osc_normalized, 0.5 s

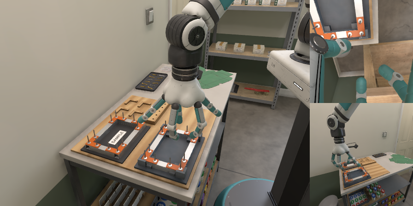R 528 274 194, 0 0 -100, -13 99 0, 58, tips 0 -37 147, 111 -36 131, 21 29 146, -22 30 147, -109 -35 133. Base. Camera 576 779 560, 4 -87 -50, -100 -3 -3

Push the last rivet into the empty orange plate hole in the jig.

[0.000, -0.001, 0.025, 0.000, 0.000, 0.000, 0.24, 0.000, 0.000, 0.000, 0.001, -0.002, 0.000, 0.000, 0.000, 0.000, 0.006, -0.009, 0.000, 0.003, 0.000, 0.003, 0.000, 0.000, 0.000]
